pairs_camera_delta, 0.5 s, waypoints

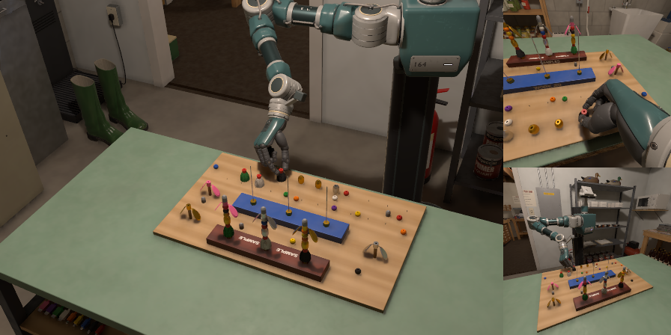R 77 4 1613, 34 93 15, -84 37 -39, 4, tips 15 32 124, 16 59 125, 6 43 74, -10 40 66, -22 39 59. Base. Camera 1054, -6 -78 -62

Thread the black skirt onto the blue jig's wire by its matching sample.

position x=+0 y=-6 z=-6 grip=-4 thumb thumb_x=+1 thumb_y=+12 thumb_z=-4 index index_x=+2 index_y=-13 index_z=-4 middle middle_x=+0 middle_y=+0 middle_z=-3 ring ring_x=+0 ring_y=+0 ring_z=-3 little little_x=+1 little_y=+1 little_z=-2
